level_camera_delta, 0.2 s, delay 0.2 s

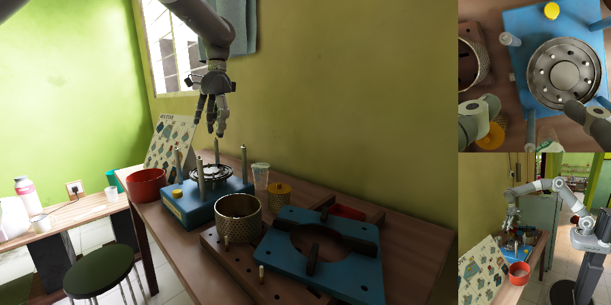R -55 112 671, -12 99 -7, -40 1 92, 66, tips 0 -48 176, 30 124 157, 0 41 178, -30 123 159. Base. Camera 400, -2 28 96, 100 7 0

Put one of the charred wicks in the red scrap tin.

R444511527499476504504t500501500i500501499m500504501r500503497 B500500500
